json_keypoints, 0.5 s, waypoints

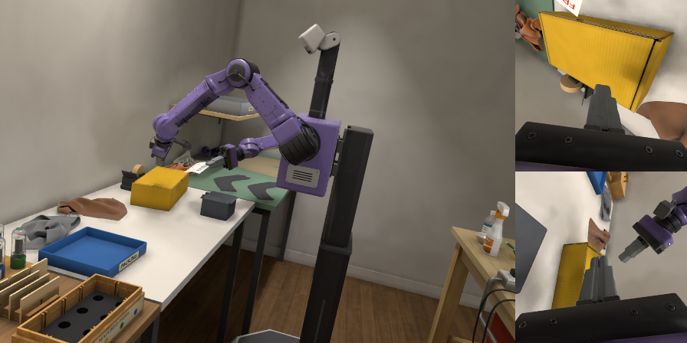R 435 -46 192, 54 76 -35, 22 27 94, 0. L 605 53 182, 29 -55 -78, -5 81 -59, 0. Base. Camera -62 1491 554, 19 -96 -22, -96 -22 17
{"right": {"points": [370.1, -138.2, 233.2, 433.0, -49.2, 182.0, 437.5, -43.7, 201.1]}, "left": {"points": [570.1, 119.6, 275.8, 604.4, 61.3, 176.2, 605.4, 45.2, 187.9]}, "base": [0.0, 0.0, 0.000]}

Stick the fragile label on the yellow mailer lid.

{"right": {"points": [416.3, -108.8, 231.0, 505.6, -45.1, 181.0, 511.8, -40.3, 203.7]}, "left": {"points": [570.3, 119.9, 275.7, 604.4, 62.8, 175.2, 605.6, 44.3, 188.7]}}
